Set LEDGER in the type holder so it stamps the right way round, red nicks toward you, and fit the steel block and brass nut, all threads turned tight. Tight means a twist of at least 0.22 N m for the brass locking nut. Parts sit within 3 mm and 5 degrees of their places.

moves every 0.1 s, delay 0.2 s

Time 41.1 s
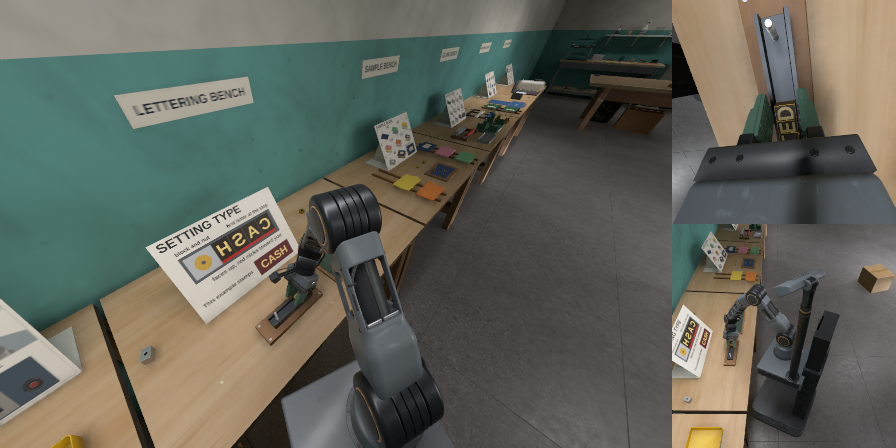C541 R462671347468588464425500566032e500560318

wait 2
R500491500
R501482502500501500500
R507481511500504500500
R513484522500508500500
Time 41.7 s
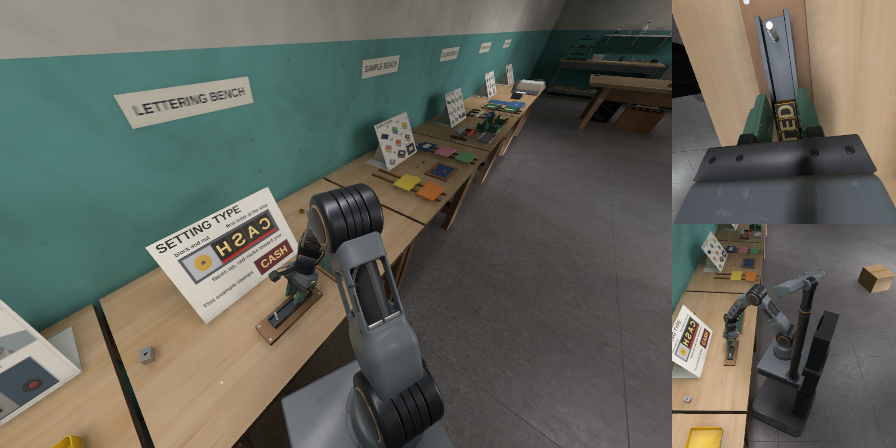C541 R463668347468588464425500566032e501560317

R520491533500512501500
R526497541499515501500
R529501544499517500500
R529501543500517500500
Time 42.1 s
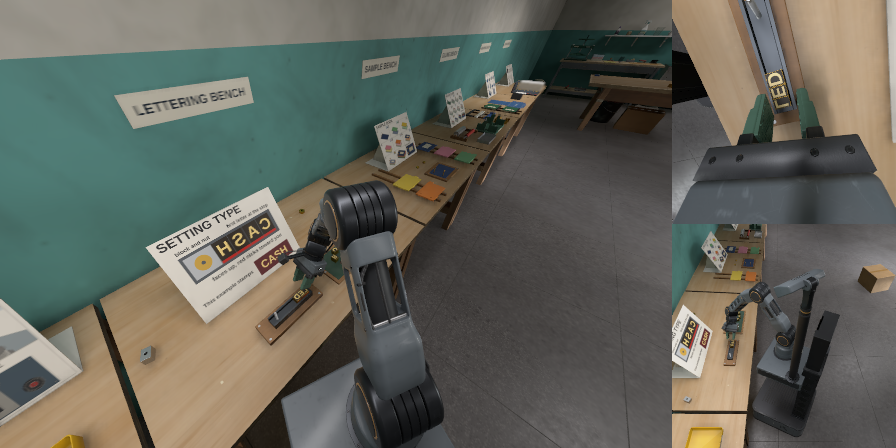C541 R468662356464588468433499574032e506558317

R531501542500516501500
R532501541500516501500
R533501541500516500500
R534500539500515500500
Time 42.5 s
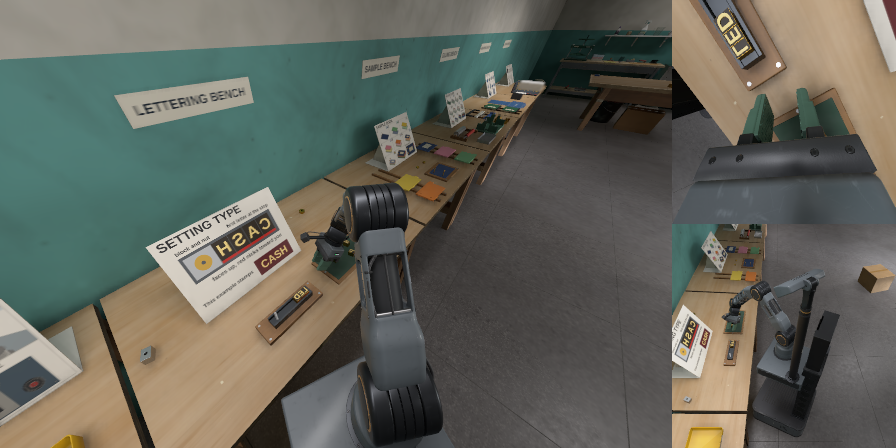C541 R484663377455587479457500590032e514563325

R536500539500516500500
R537501539500516500500
R537501537500515501500
R539501536500515501500
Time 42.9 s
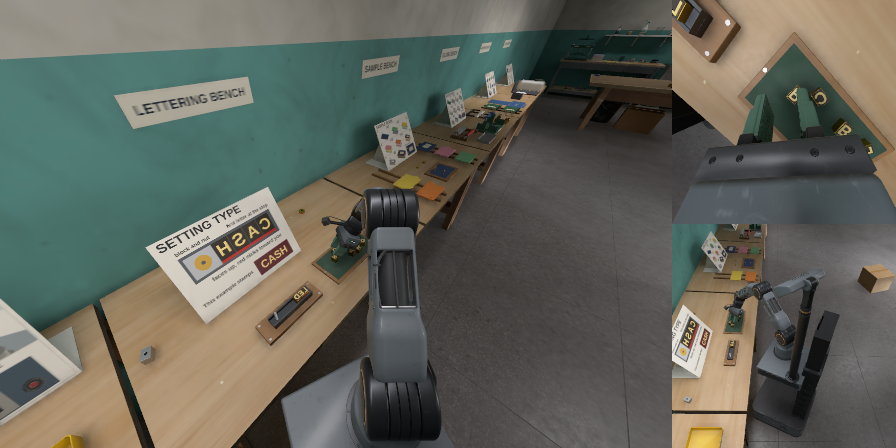C541 R497663393451586488477500597032e522569331

R540500535500515500500
R538501533501515500500
R533502528501514500500
R526504521500511500500
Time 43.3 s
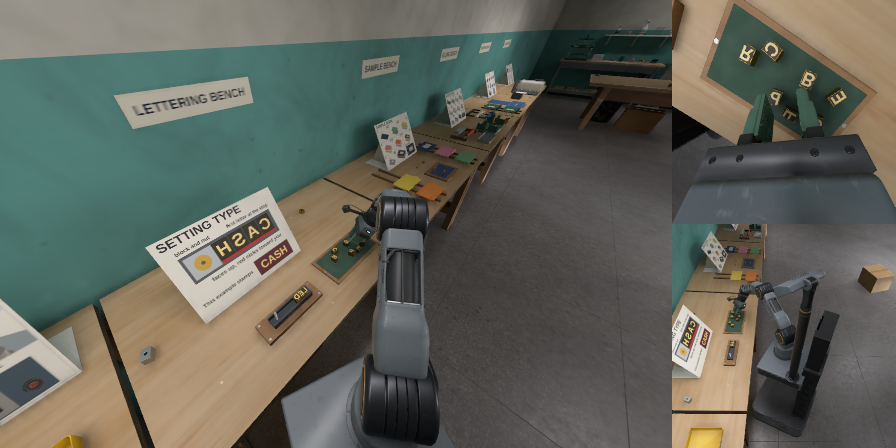C541 R517663411449586501503501600032e531578337

R516508514500506500500
R508511507
R503507503
hold
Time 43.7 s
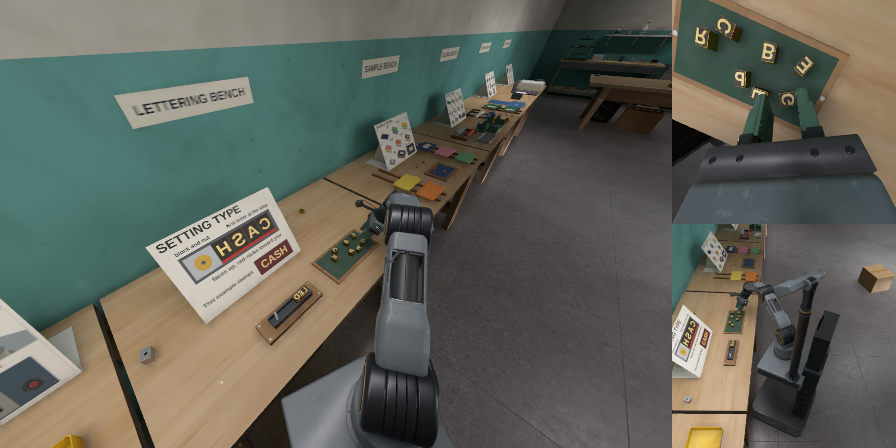C541 R527665418449586508516501599032e536585340

hold
R499500499
hold
R499501500
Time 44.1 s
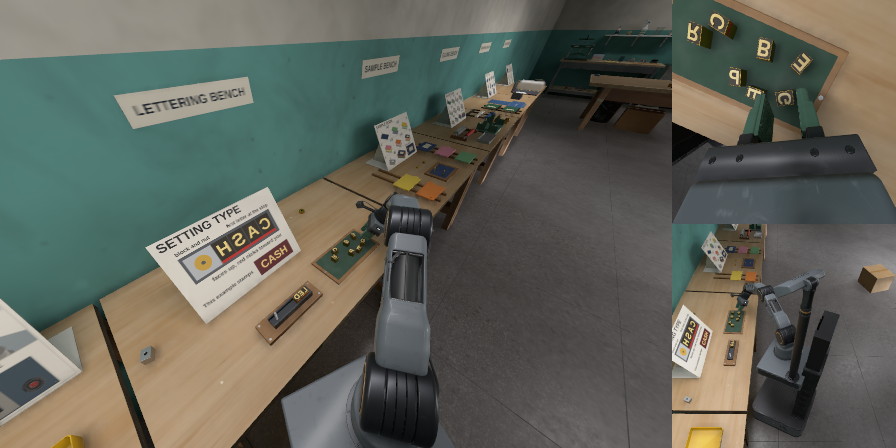C541 R528667419449586508516500599032e537587341

R497506500500501500500
R495511500
R495513500
R496513499
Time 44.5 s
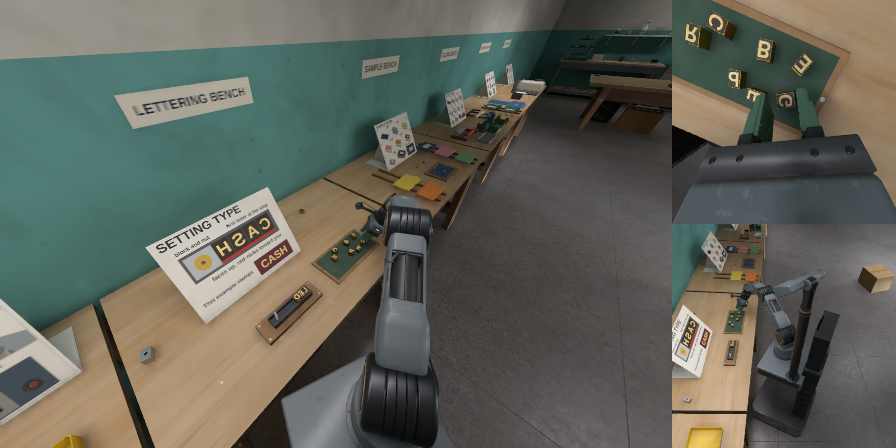C541 R526669419449586508517501599032e537587341

R498512499
R500510500
hold
R500501500
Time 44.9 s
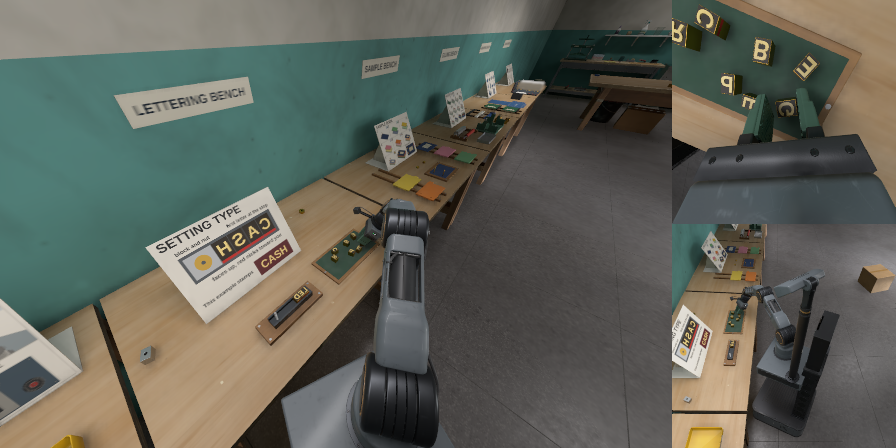C541 R525674419449586508517500599032e536590342

R500500500501500500484
hold
hold
hold
